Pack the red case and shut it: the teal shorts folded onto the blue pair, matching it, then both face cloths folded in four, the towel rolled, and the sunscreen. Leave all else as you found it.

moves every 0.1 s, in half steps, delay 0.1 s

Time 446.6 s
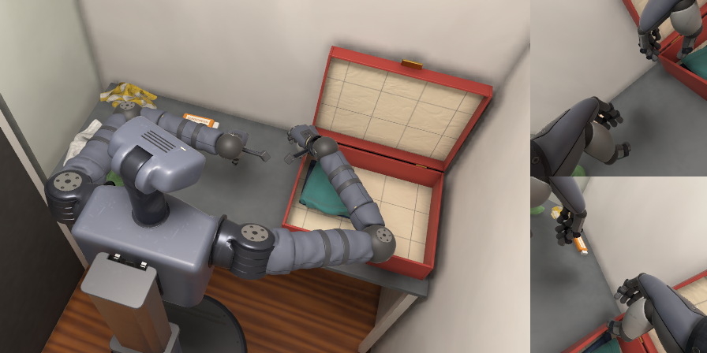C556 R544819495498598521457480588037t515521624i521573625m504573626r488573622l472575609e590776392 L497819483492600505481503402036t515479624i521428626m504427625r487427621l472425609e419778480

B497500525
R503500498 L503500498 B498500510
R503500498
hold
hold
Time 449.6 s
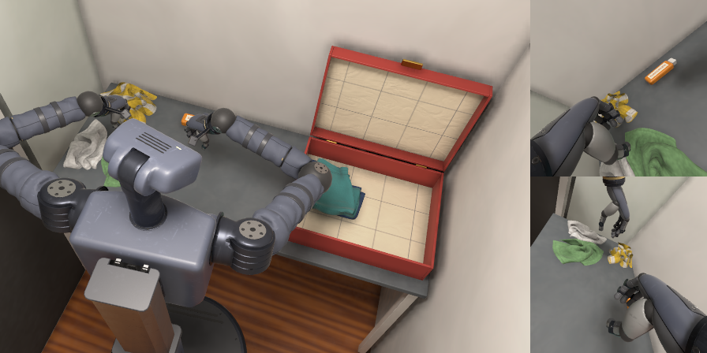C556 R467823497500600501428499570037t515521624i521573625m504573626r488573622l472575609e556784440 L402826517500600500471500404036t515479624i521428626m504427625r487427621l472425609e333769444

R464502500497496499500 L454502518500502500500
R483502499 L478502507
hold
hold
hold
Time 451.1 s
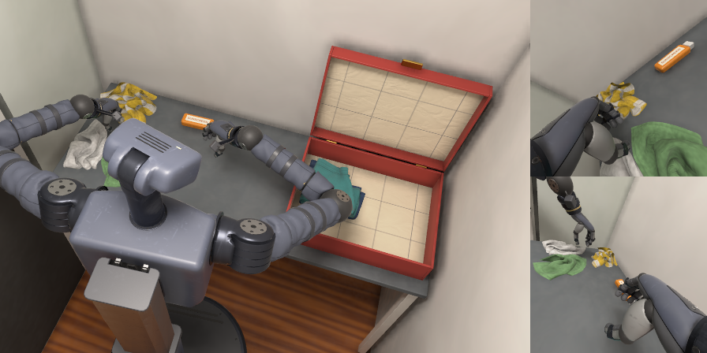C556 R483822492467594506456479587052t515513624i521580625m504580626r488581622l472583609e572792419 L394840525501600501474501403033t515477624i521429625m504429625r487428621l472426609e333772444

R544498487499520524500 L502532506500496500500
R540498488499522524500 L502532506
R537498490501522523500 L499534506500498500500
R535498491500522522500 L499534503502496499500
R534498490497522524500e519502452 L501532504
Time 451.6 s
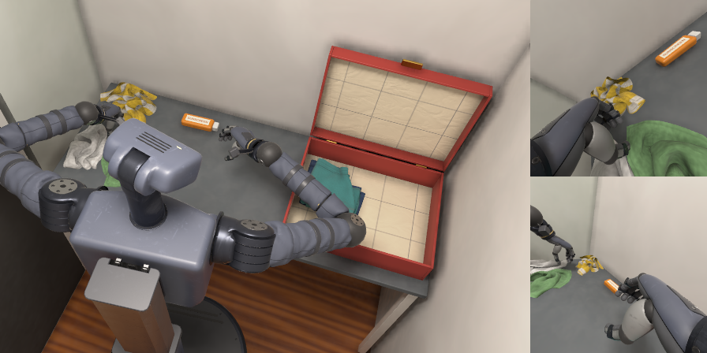C556 R493821490449585515480472594052t515513624i521580625m504580626r488581622l472583609e579795403 L394849527501600501477501403033t515477624i521429625m504429625r487428621l472426609e335776446

R531498489495520525500e518500455 L501532502
R528498491495518525500e513502458 L501532502
R526500492493516526500 L501532502
R523500492493516526500 L501532502
R522500493492516524500 L498532501
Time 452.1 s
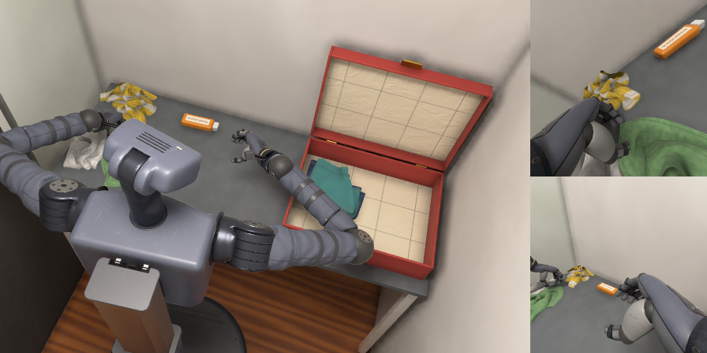C556 R500820488433572521503475597052t515513624i521580625m504580626r488581622l472583609e583796392 L394858527501600501478501403033t515477624i521429625m504429625r487428621l472426609e338780447

R516500495493514522500 L500526500
R509500496495510515500 L501518502
R506500498 L500510500
hold
R500500500500500500500
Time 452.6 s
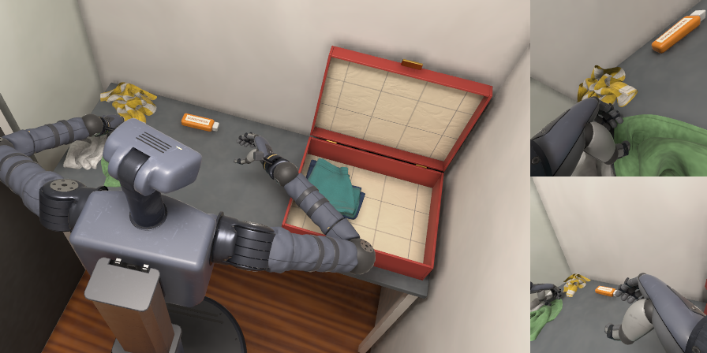C556 R503819487427564523513480597052t515513624i521580625m504580626r488581622l472583609e583797388 L394862527501600501478501403033t515477624i521429625m504429625r487428621l472426609e339782448

hold
hold
Lt500500501
hold
L498500501
hold
Lt499501500
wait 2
L500502500
L500504500
L500506500
Lt499500499
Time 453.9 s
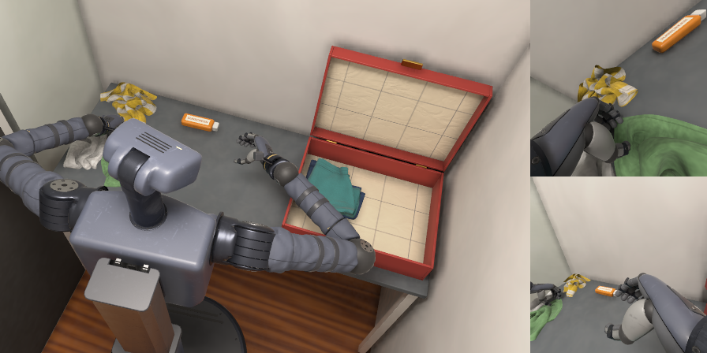C556 R503819487427564523513480597052t515513624i521580625m504580626r488581622l472583609e583797388 L394863527501600501478501403033t515477625i521429625m504429625r487428621l472426609e339782448

hold
L500506500
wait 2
L500506500t500498500i500501500r500506500l500506500
Lt501493499i500503499m500501500
Li500504499
Lm500502500
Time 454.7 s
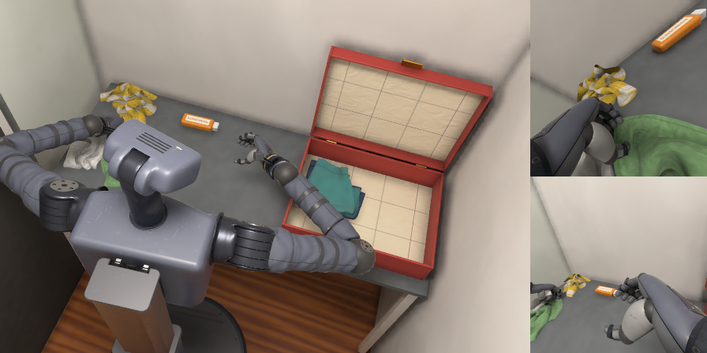C556 R503819487427564523513480597052t515513624i521580625m504580626r488581622l472583609e583797388 L394863527501600501478502403029t515474623i521431625m504429625r487433621l472431609e339782448

Li500502500r500501500l500501500
Lt500500501r500501500l500501500
Lt500502501i500500501
Lr500502500l500502500
Lm500501500
L499506498t500497500i500502500m500502500r500502500l500502500
Lt501492498i500505499m500504500
Lt501486496i500508498m500505499
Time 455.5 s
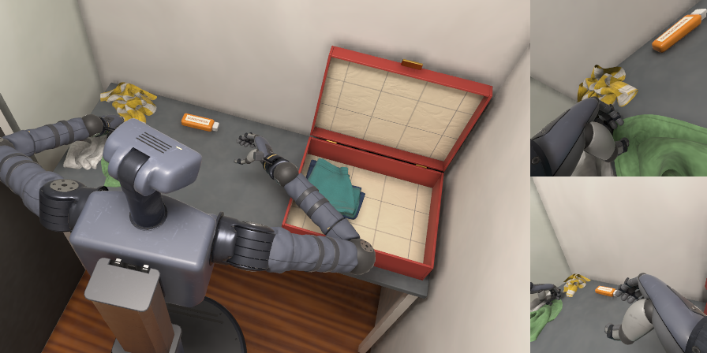C556 R503819487427564523513480597052t515513624i521580625m504580626r488581622l472583609e583797388 L394863527501600502478502403023t515471624i521434625m504432625r487437621l472435609e339782448

Lt501487496i500508498m500505499r500502500l500502500
Li500506499
Li500504499m500503500r500503500l500503500
L502504499t500496499i500504499
L502506499t500495499i500504499m500502500r500502500l500502500
hold
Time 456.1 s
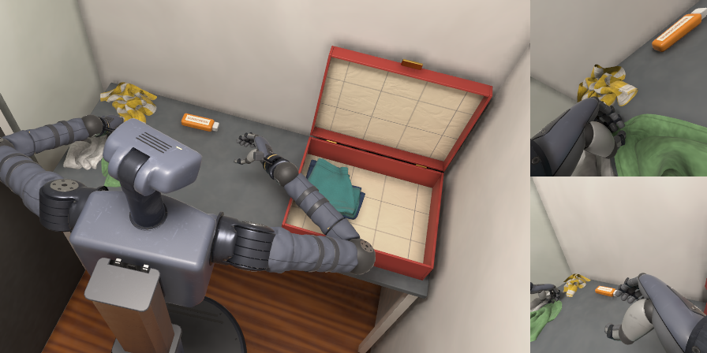C556 R503819487427564523513480597052t515513624i521580625m504580626r488581622l472583609e583797388 L394863528501600502478502403003t516458620i521441624m504439623r487441621l472439609e339782448

Li500505499m500502500r500502500l500502500
Lt501495499
Lm500502500
Lt501494499i500506499m500502500r500501500l501501500
Lt501494498m500503500r500502500l501502500
L501506497498500501500t501493498i499507498
Lt501492497m500504499r500502500l500502500
Li499508497
hold
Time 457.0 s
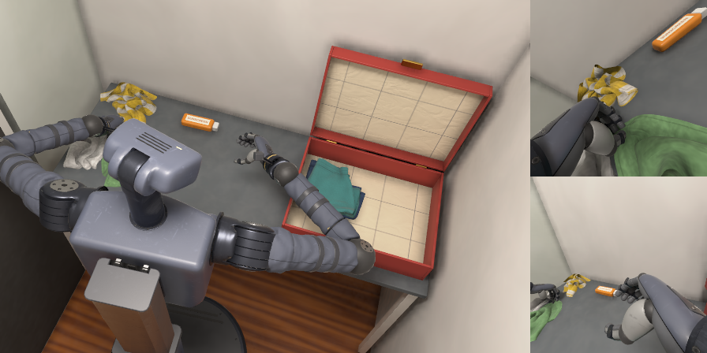C556 R503819487427564523513480597052t515513624i521580625m504580626r488581622l472583609e583797388 L394863527501600502478502403002t515458621i521442625m504441624r487445621l473443609e339782448

Lr500501500
Lt502484493i500512496m501506498
Lt503479490i500515494m501507497
Lt503478489i499516494m501507497l500501500
L501506497m500508497
Lt503478489r500501500
Li500517493l500501500
Lt503477489m501508497r500501500
Lr500501500l500501500
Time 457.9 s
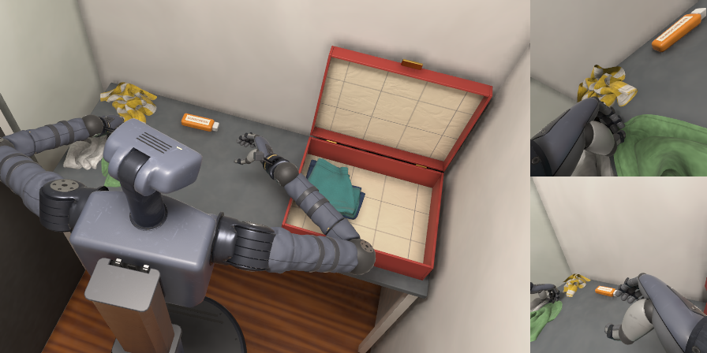C556 R503819487427564523513480597052t515513624i521580625m504580626r488581622l472583609e583797388 L394863527501600502478502403001t516458621i521442625m504442624r487446621l472444609e339782448

L502506499
L502490499m500509496l500501500
L505472497
L506458498
L508450497r500501500
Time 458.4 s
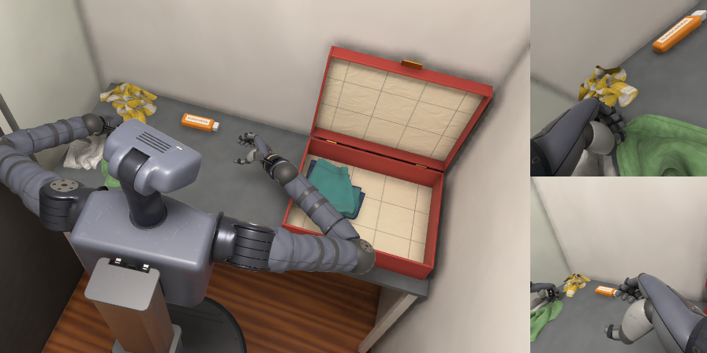C556 R503819487427564523513480597052t515513624i521580625m504580626r488581622l472583609e583797388 L394859527501600501478501402001t517457622i523442625m504442625r487447621l472446609e338780447

L508448497i497518493
L506450498
L504462499t503476488
L502482499t503476488
Ll500501500
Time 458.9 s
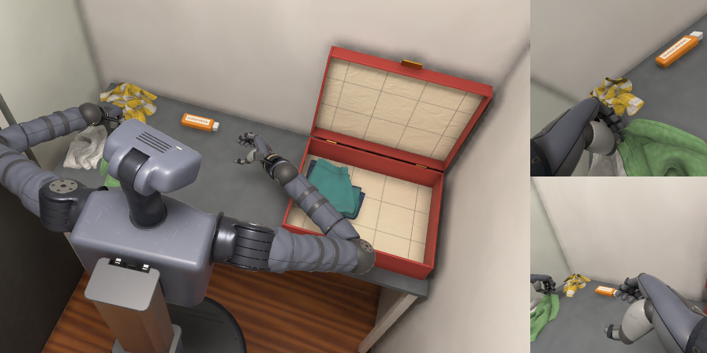C556 R503819487427564523513480597052t515513624i521580625m504580626r488581622l472583609e583797388 L396847527500600501478501403001t515457622i519442625m504442625r487448621l472446609e336776446

L500500500m501509496
hold
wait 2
L501500502
hold
hold
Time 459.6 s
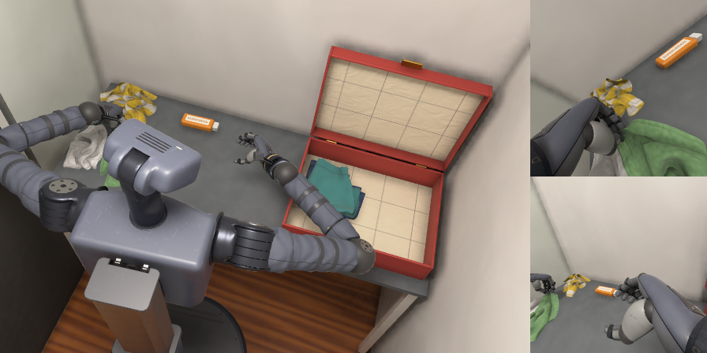C556 R503819487427564523513480597052t515513624i521580625m504580626r488581622l472583609e583797388 L396847527501600501478501403000t515457622i519442625m504442625r487448621l472447609e336776447

hold
L507482496
L516462492
L527442490498502501500
L533428488
L539422486500502500500e502474511
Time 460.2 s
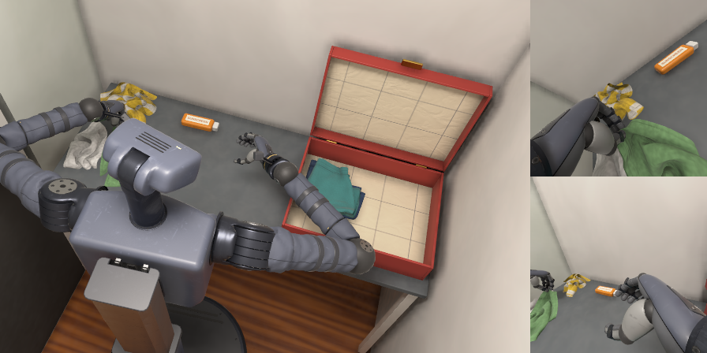C556 R503819487427564523513480597052t515513624i521580625m504580626r488581622l472583609e583797388 L400838525500600501477501403000t515457622i519442625m504442625r487448621l472447609e336774447

L541424485500504500500
L542426487
L543430486498502501500
L548432485498504501500
L549432484
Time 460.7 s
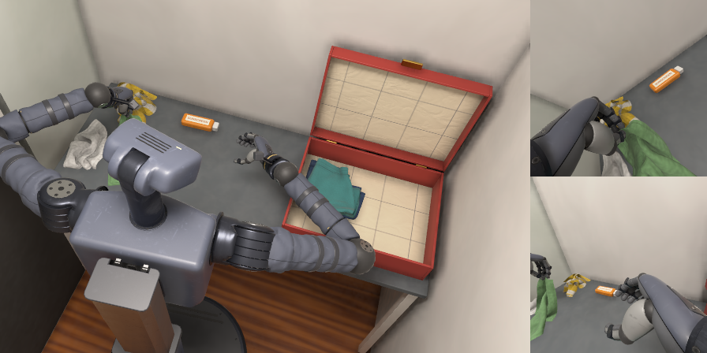C556 R503819487427564523513480597052t515513624i521580625m504580626r488581622l472583609e583797388 L411817521500600500475500403000t515457622i519442625m504442625r487448621l472447609e339768452

L549434484
L552436485500502500500
L557438484
L557440484e535474535
L559440485499502498500
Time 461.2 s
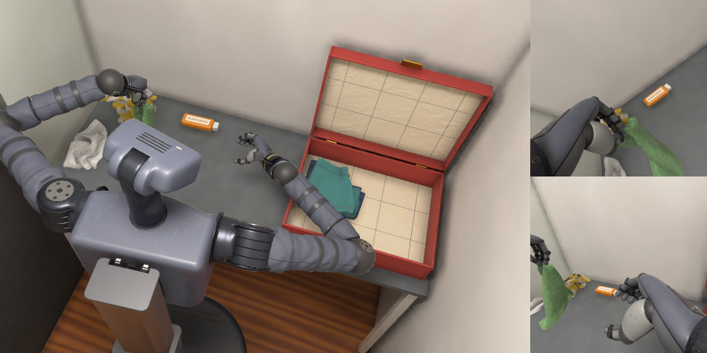C556 R503819487427564523513480597052t515513624i521580625m504580626r488581622l472583609e583797388 L426800517500600500473500404000t515457622i519442625m504442625r487448621l472447609e347763461

L562442485
L566444483500502500500
L567446485
L568448484498502501500
L568450484
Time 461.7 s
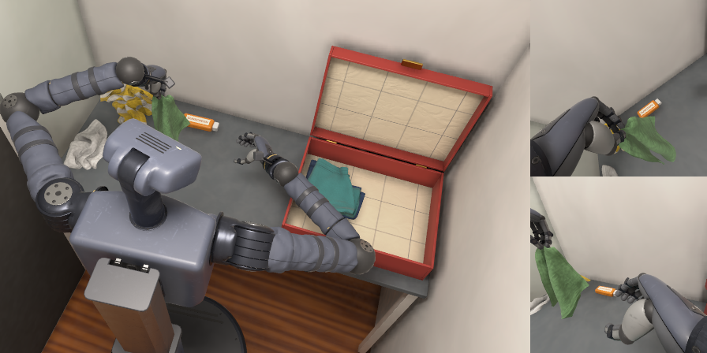C556 R503819487427564523513480597052t515513624i521580625m504580626r488581622l472583609e583797388 L443784512500600500471500404000t515457622i519442625m504443625r487448621l472447609e362756471

L556460487500502500500
L539472491e535476513
L521486496
hold
hold
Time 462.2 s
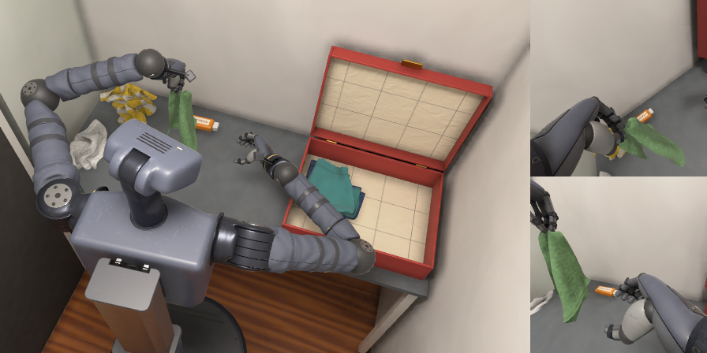C556 R503819487427564523513480597052t515513624i521580625m504580626r488581622l472583609e583797388 L455776510499600500470500405000t515457622i519442625m504443625r487448621l472447609e371752475

hold
hold
hold
hold
hold
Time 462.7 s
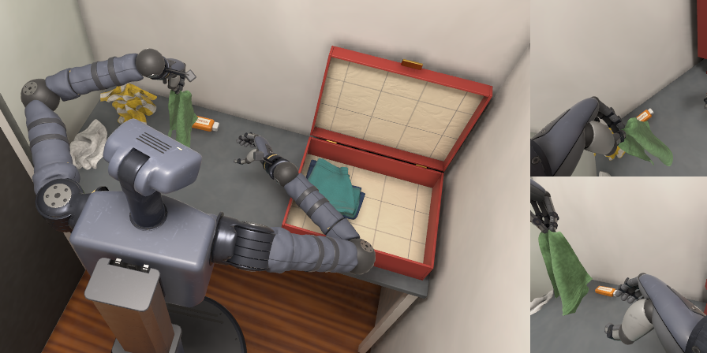C556 R503819487427564523513480597052t515513624i521580625m504580626r488581622l472583609e583797388 L455777510500600500470500405000t515457622i519442625m504443625r487448621l472447609e370752474

hold
hold
hold
hold
hold
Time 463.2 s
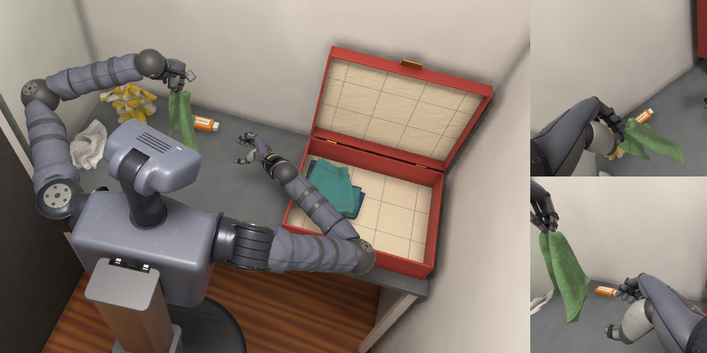C556 R503819487427564523513480597052t515513624i521580625m504580626r488581622l472583609e583797388 L455777510500600500470500405000t515457622i519442625m504443625r487448621l472447609e370752474

hold
hold
hold
hold
hold
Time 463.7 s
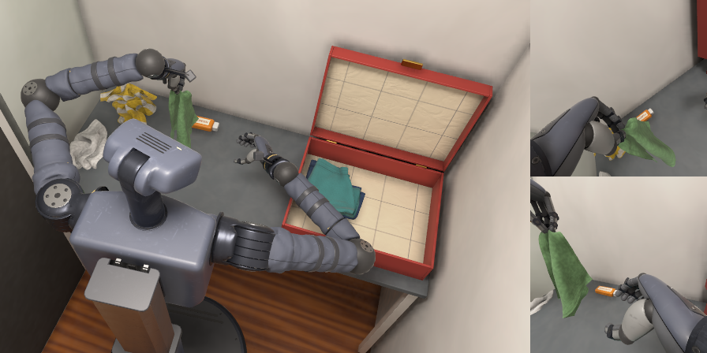C556 R503819487427564523513480597052t515513624i521580625m504580626r488581622l472583609e583797388 L455777510500600500470500405000t515457622i519442625m504443625r487448621l472447609e370752474

hold
hold
hold
hold
hold
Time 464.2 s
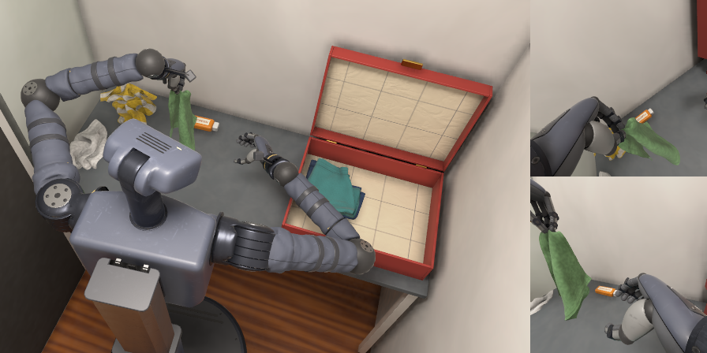C556 R503819487427564523513480597052t515513624i521580625m504580626r488581622l472583609e583797388 L455777510500600500470500405000t515457622i519442625m504443625r487448621l472447609e370752474

hold
hold
hold
hold
hold
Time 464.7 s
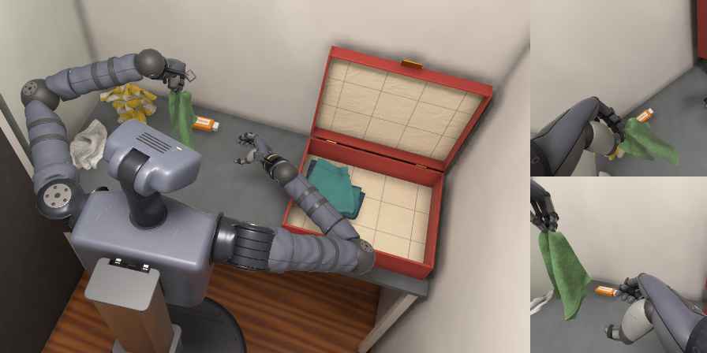C556 R503819487427564523513480597052t515513624i521580625m504580626r488581622l472583609e583797388 L455777510500600500470500405000t515457622i519442625m504443625r487448621l472447609e370752474

hold
hold
hold
hold
hold
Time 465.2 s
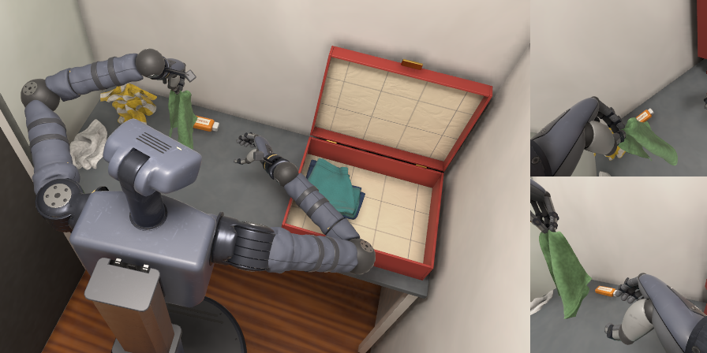C556 R503819487427564523513480597052t515513624i521580625m504580626r488581622l472583609e583797388 L455777510500600500470500405000t515457622i519442625m504443625r487448621l472447609e370752474

hold
hold
hold
hold
hold
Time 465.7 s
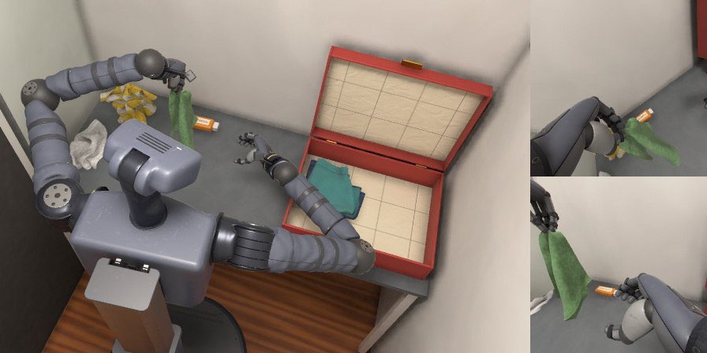C556 R503819487427564523513480597052t515513624i521580625m504580626r488581622l472583609e583797388 L455777510500600500470500405000t515457622i519442625m504443625r487448621l472447609e370752474

hold
hold
hold
hold
hold
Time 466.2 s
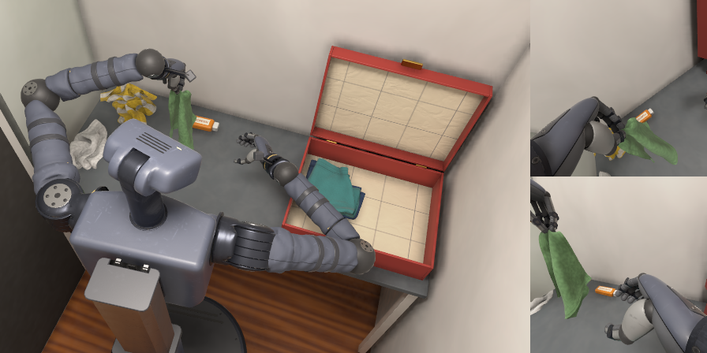C556 R503819487427564523513480597052t515513624i521580625m504580626r488581622l472583609e583797388 L455777510500600500470500405000t515457622i519442625m504443625r487448621l472447609e370752474

hold
hold
hold
hold
hold
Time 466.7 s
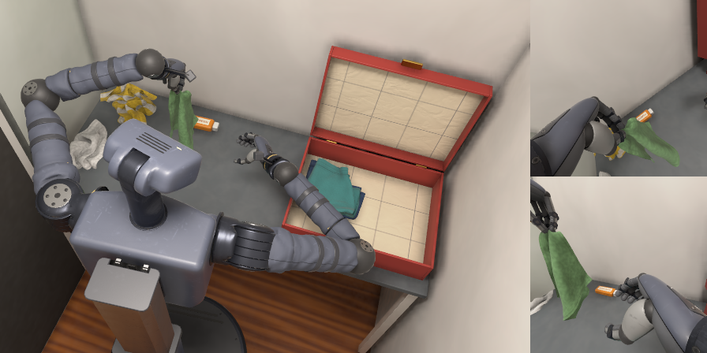C556 R503819487427564523513480597052t515513624i521580625m504580626r488581622l472583609e583797388 L455777510500600500470500405000t515457622i519442625m504443625r487448621l472447609e370752474

hold
hold
hold
hold
hold
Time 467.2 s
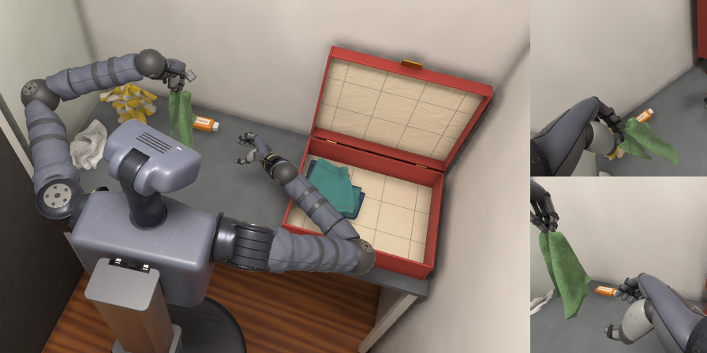C556 R503819487427564523513480597052t515513624i521580625m504580626r488581622l472583609e583797388 L455777510500600500470500405000t515457622i519442625m504443625r487448621l472447609e370752474

hold
hold
hold
hold
hold
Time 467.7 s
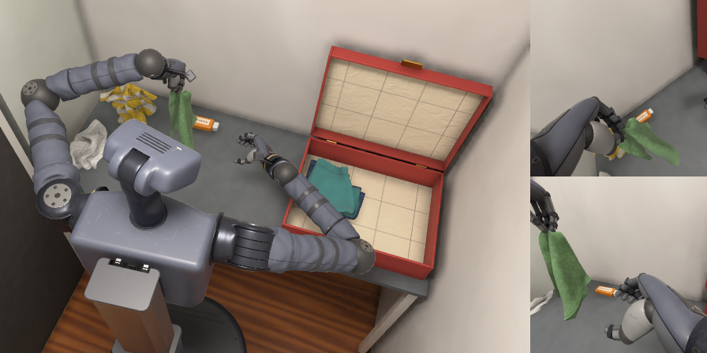C556 R503819487427564523513480597052t515513624i521580625m504580626r488581622l472583609e583797388 L455777510500600500470500405000t515457622i519442625m504443625r487448621l472447609e370752474

hold
hold
hold
hold
hold
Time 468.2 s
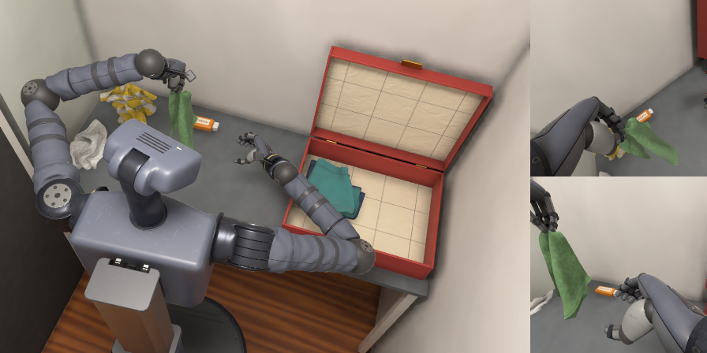C556 R503819487427564523513480597052t515513624i521580625m504580626r488581622l472583609e583797388 L455777510500600500470500405000t515457622i519442625m504443625r487448621l472447609e370752474

hold
hold
hold
hold
hold
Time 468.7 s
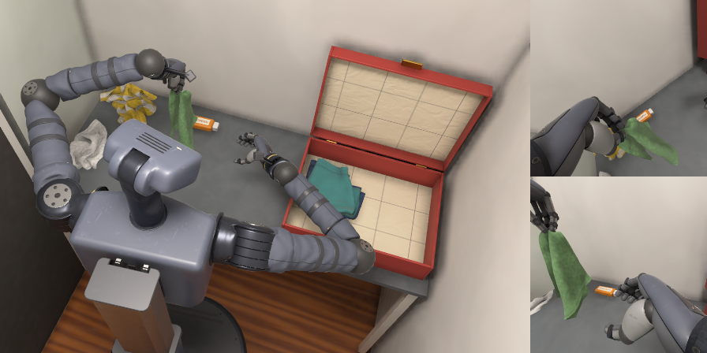C556 R503819487427564523513480597052t515513624i521580625m504580626r488581622l472583609e583797388 L455777510500600500470500405000t515457622i519442625m504443625r487448621l472447609e370752474

hold
hold
R494498506498498501500t500503500i500498500m500498500r500498500l500499500 L500498500500504500500
R487498516497498502500t500505500r500497500l500497500 L500498500500508500500
R479498526495496503500t500509499i500496499m500497499 L498500501500512500500
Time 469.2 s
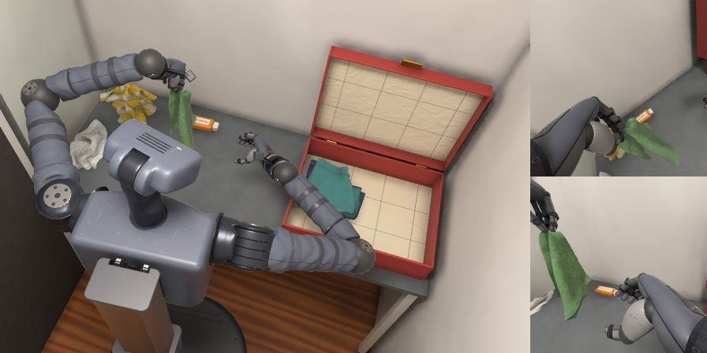C556 R502819488427564522513480597050t515514624i521579625m504579626r488580622l472582609e583798390 L455776510499600500468500405000t515457622i519442625m504443625r487448621l472447609e370752474

R473500532494494502500t500501500i500499500m500499500 L498500501502516499500
R473498535494494502500t500498500 L498500501502516499500
R473498535494494502500 L500500500500516500500
R474498534494494502500 L499500498499518498500
R474498534492494503500 L500500500499518498500
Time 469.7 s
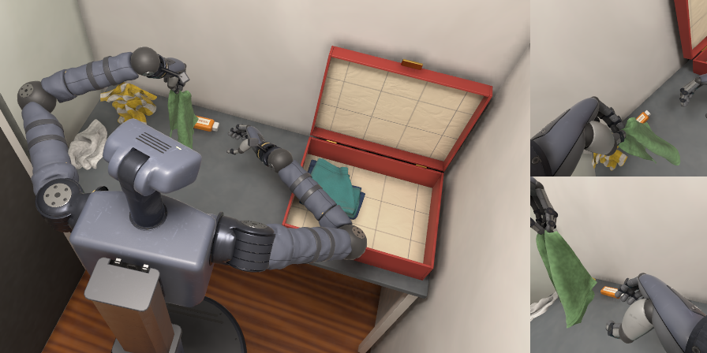C556 R495819495424564515508486599046t515517624i521578625m504578626r488578622l472580609e579799400 L454776510500600500456500410000t516457622i519442625m504443625r487448621l472447609e368753474

R472498533493496504500 L500500500500518500500
R472498533494496502500 L500498500500518500500
R473498535494494502500 L500500500500516500500
R473498535495494503500 L500500500500516500500
R473498535495494503500 L500500500500518500500
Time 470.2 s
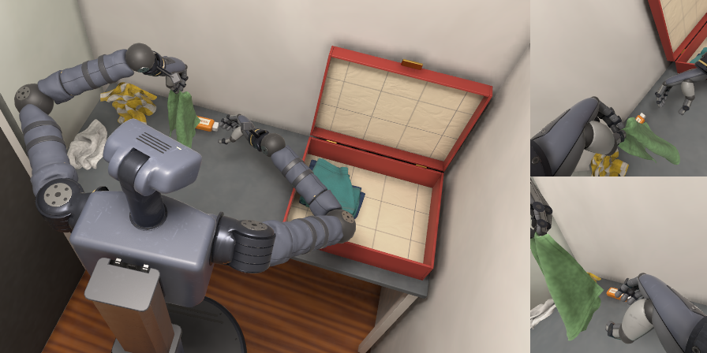C556 R487818505422562506502493600047t515516624i521578625m504578626r488578622l472580609e571800415 L455776510500600500440500420000t516457622i519441625m504443625r487448621l472447609e365755473

R473498535494494502500 L499500498500518500500
R473498535492494503500 L499500498500516500500
R473498532492496503500 L498500501500516500500
R479498526496496501500e477490530 L498500501500514500500
R486498519498498501500 L500500500499510498500
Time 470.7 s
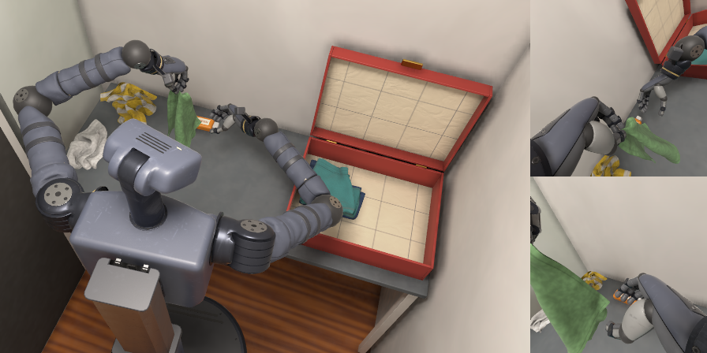C556 R479818514420560498497499600047t515516624i521578625m504578626r488578622l472580609e563799425 L454776510500600500428500430000t516457622i519441625m504443624r487448621l472447609e364757472

R492498510498500501500
R497500502
hold
hold
hold
